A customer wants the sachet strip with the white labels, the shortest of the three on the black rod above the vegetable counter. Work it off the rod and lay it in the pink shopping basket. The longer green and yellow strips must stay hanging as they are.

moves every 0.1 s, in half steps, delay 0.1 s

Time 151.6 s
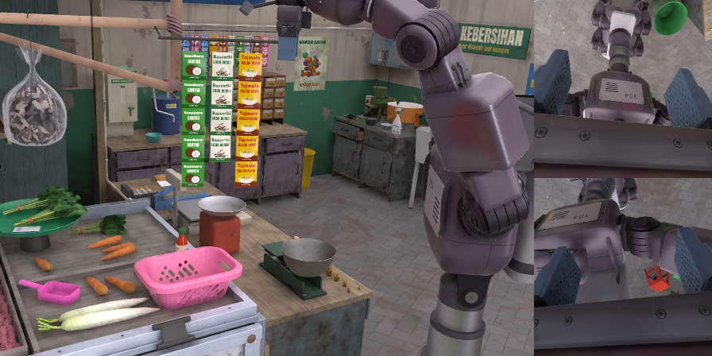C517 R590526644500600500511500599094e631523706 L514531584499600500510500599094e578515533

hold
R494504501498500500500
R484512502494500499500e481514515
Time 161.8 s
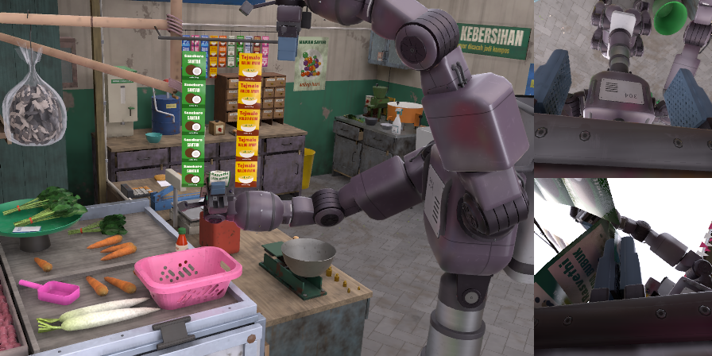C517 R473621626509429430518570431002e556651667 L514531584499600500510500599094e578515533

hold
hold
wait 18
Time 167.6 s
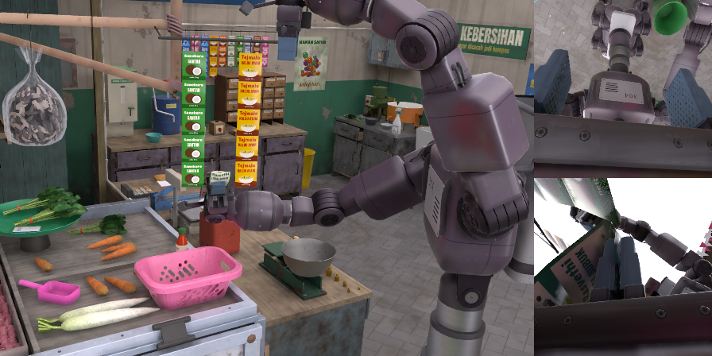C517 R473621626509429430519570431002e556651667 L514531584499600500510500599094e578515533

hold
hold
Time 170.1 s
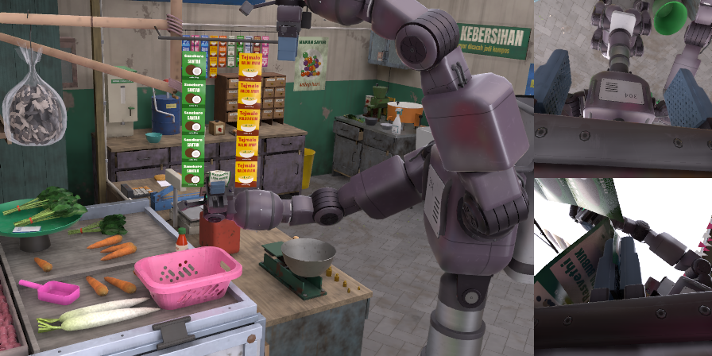C517 R473621629508431428518572433002e555650669 L514531584499600500510500599094e578515533

R483506558526508498500
R479504560530510497500
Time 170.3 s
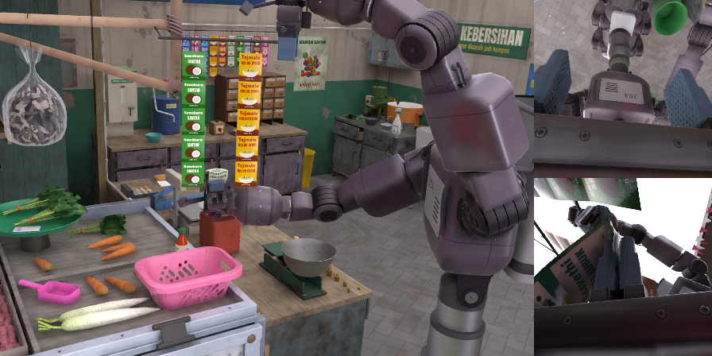C517 R471622633506436424517576437002e555649671 L514531584499600500510500599094e578515533

R477506553534514496500
R477508542536516496500
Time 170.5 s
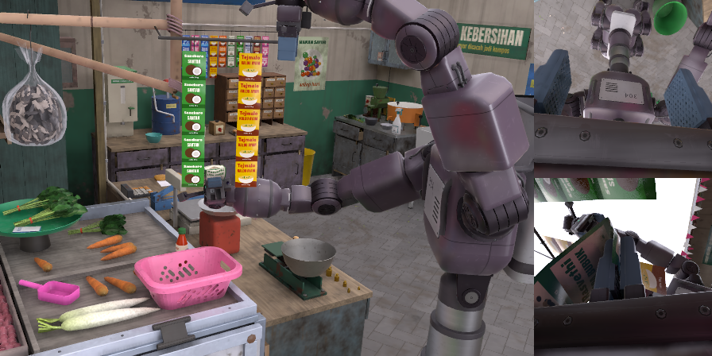C517 R468622641500447415516584448002e555644679 L514531584499600500510500599094e578515533

R478508536535518494500
R478510530533520492500
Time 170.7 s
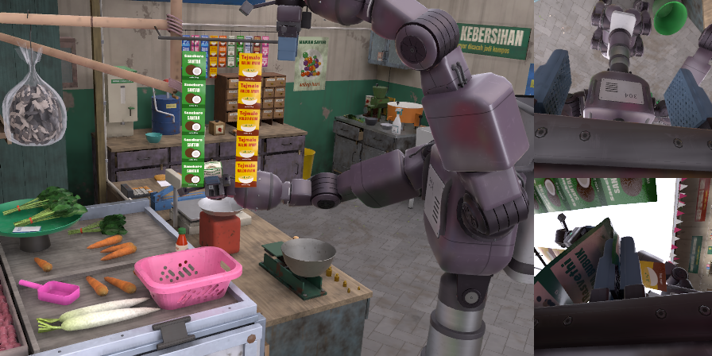C517 R467623644495456410515588455002e555642681 L514531584499600500510500599094e578515533

R479510525533520492500
R478510522531522491500
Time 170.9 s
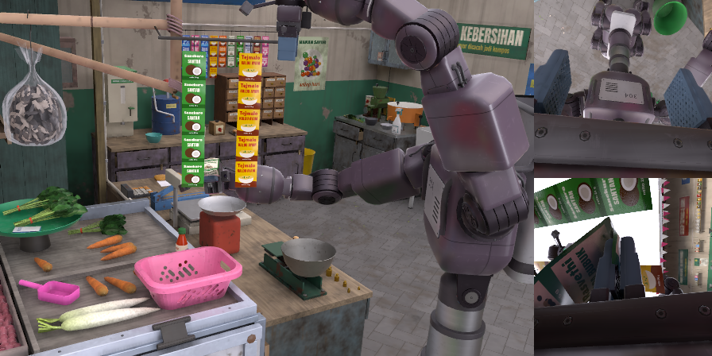C517 R464624648485470406514593467002e557640688 L514531584499600500510500599094e578515533

R480510519531522491500
R481512517530522489500
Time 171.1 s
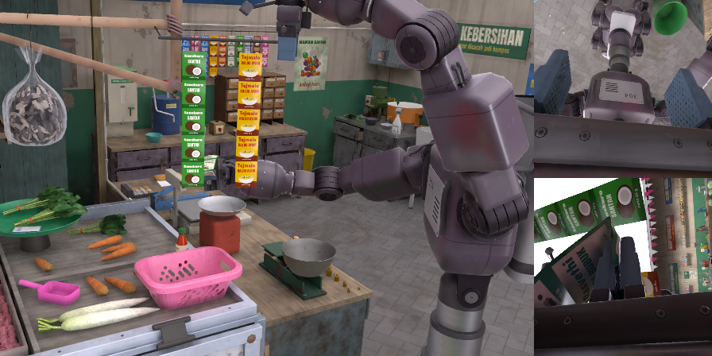C517 R462625649478478405515595474002e558639691 L514531584499600500510500599094e578515533

R481510515530522489500
R480510513530522489500
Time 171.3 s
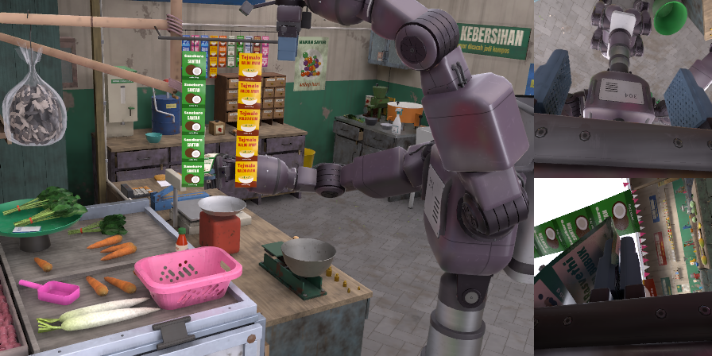C517 R459627652467492406518597485002e561637697 L514531584499600500510500599094e578515533

R482510510530522487500
R484512510529522485500
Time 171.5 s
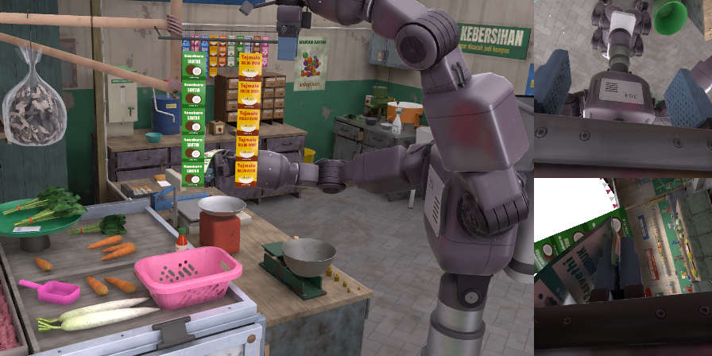C517 R458627653461500408520598492002e561636699 L514531584499600500510500599094e578515533

R484514510527522485500
R483514508527522485500
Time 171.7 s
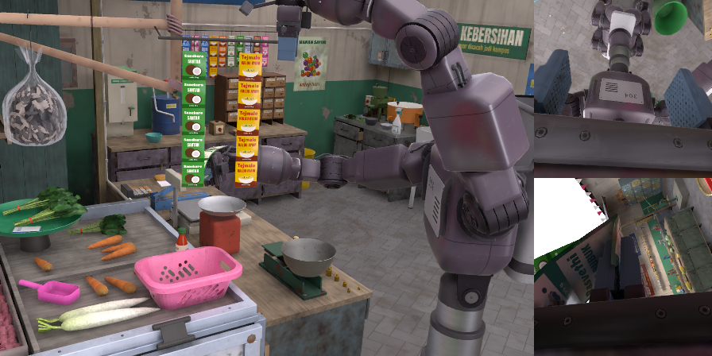C517 R456629654454512412525597500002e562633702 L514531584499600500510500599094e578515533

R485514508529522483500
R487516507529522483500
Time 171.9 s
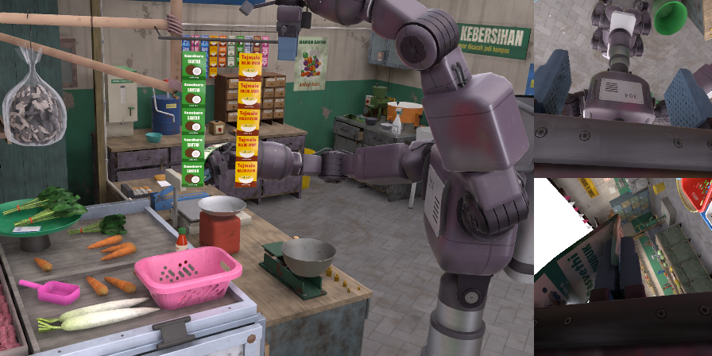C517 R454630654447523418531595507002e563629705 L514531584499600500510500599094e578515533

R487516505526520481500
R487516505528518479500
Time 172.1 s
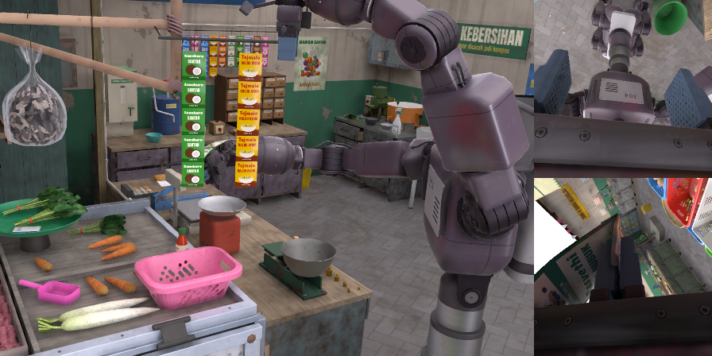C517 R452632655443534426537592514002e563624707 L514531584499600500510500599094e578515533

R487516505528518479500
R491518504528516479500
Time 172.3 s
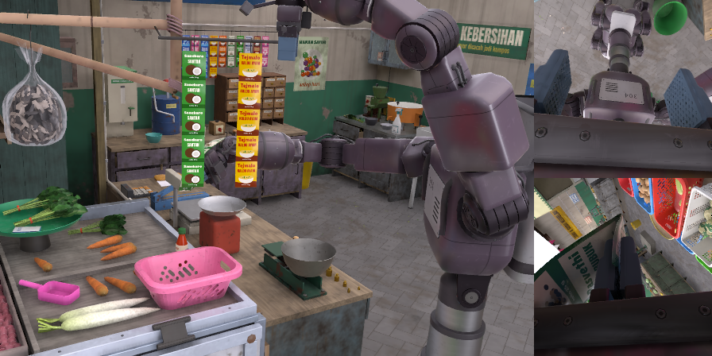C517 R451634656441546434545587520002e562618708 L514531584499600500510500599094e578515533

R492520502527516477500
R491520504527514475500
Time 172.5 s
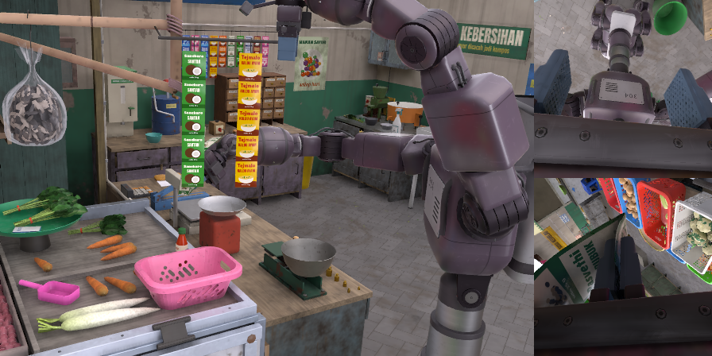C517 R450636656441556443553581525002e561612707 L514531584499600500510500599094e578515533

R493522504527512475500
R494524501528510473500
